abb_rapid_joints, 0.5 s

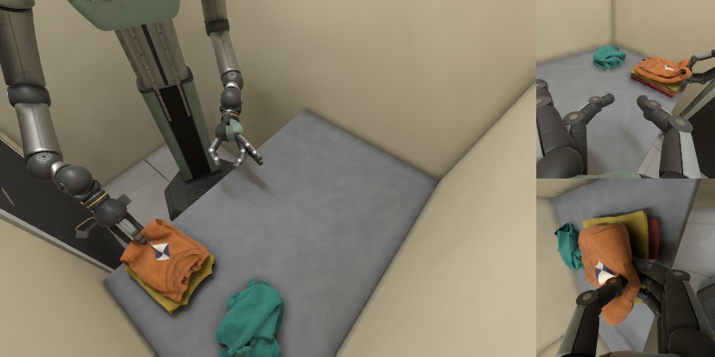R joints 0 26 -11 93 -37 -34 -155, 570 -208 79, 59 34 -73, -60 -41 -68, 7, tips 0 -4 144, 23 16 145, 0 21 147, -23 13 146. L joints -31 4 -6 113 -16 -9 88, 462 102 154, 87 -39 -30, -41 -91 0, 32, tips 0 26 145, 23 -102 129, 0 -24 146, -23 -103 129. Torso joints 907. Base. Camera 975 35 785, -53 21 -82, 39 92 -2
T_ROB_R: MoveAbsJ [0.2,25.7,-10.6,93.5,-37.5,-33.5,-154.7], vmax, fine, tool0;
T_ROB_R: g_MoveTo 6.5;
T_ROB_R: Set_thumb [0.0,-3.7,143.9];
T_ROB_R: Set_index [23.0,16.5,144.8];
T_ROB_R: Set_middle [0.0,20.5,147.5];
T_ROB_R: Set_ring [-23.0,13.1,145.9];
T_ROB_L: MoveAbsJ [-31.3,4.3,-5.9,112.9,-16.5,-9.1,87.8], vmax, fine, tool0;
T_ROB_L: g_MoveTo 32.2;
T_ROB_L: Set_thumb [0.0,25.7,145.0];
T_ROB_L: Set_index [23.0,-102.4,129.3];
T_ROB_L: Set_middle [0.0,-24.2,146.5];
T_ROB_L: Set_ring [-23.0,-103.1,128.7];
Set_torso [906.6];
Set_base [0.0,0.0,0.0];

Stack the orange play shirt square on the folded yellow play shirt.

T_ROB_R: MoveAbsJ [-1.4,27.3,-12.3,93.6,-33.1,-29.6,-156.0], vmax, fine, tool0;
T_ROB_R: g_MoveTo 0.1;
T_ROB_R: Set_thumb [0.0,8.2,137.7];
T_ROB_R: Set_index [23.0,14.5,144.0];
T_ROB_R: Set_middle [0.0,8.7,143.8];
T_ROB_R: Set_ring [-23.0,7.8,143.4];
T_ROB_L: g_MoveTo 32.4;
T_ROB_L: Set_thumb [0.0,26.5,144.9];
T_ROB_L: Set_index [23.0,-102.2,129.5];
T_ROB_L: Set_middle [0.0,-24.2,146.6];
T_ROB_L: Set_ring [-23.0,-103.3,128.6];
Set_base [0.1,-0.1,0.0];
